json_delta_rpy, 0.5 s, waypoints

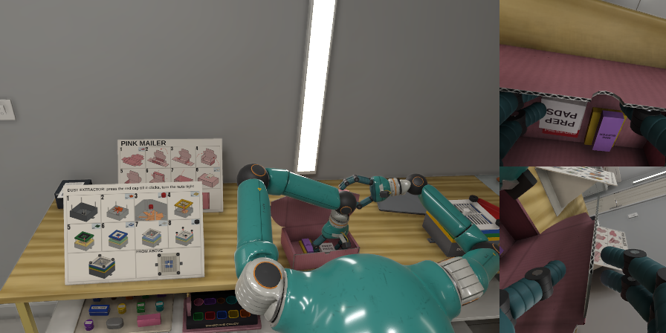R 539 -121 227, 15 97 -21, 28 16 95, 30, tips 0 -24 145, 12 24 147, -12 23 147. L 452 -57 52, 20 4 -98, -18 98 0, 66, tips 0 42 145, 12 -41 146, -12 -41 147. Base. Camera -565 352 944, 87 -11 -48, -11 -99 3

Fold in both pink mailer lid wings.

{"right": {"position": {"x": 6.8, "y": -51.1, "z": 2.6}, "rotation": {"roll": -1.3, "pitch": -0.7, "yaw": 2.4}, "grip": 0.20, "thumb": {"thumb_x": 0.0, "thumb_y": 1.4, "thumb_z": -0.5}, "index": {"index_x": 0.0, "index_y": -2.2, "index_z": -0.5}, "middle": {"middle_x": 0.0, "middle_y": -1.8, "middle_z": -0.6}}, "left": {"position": {"x": 2.0, "y": 1.1, "z": 22.7}, "grip": 0.34, "thumb": {"thumb_x": 0.0, "thumb_y": -12.3, "thumb_z": 0.0}, "index": {"index_x": 0.0, "index_y": 12.2, "index_z": 0.0}, "middle": {"middle_x": 0.0, "middle_y": 12.2, "middle_z": 0.0}}, "base": {"forward": 0.1, "left": -0.1, "turn_left": 0.0}}
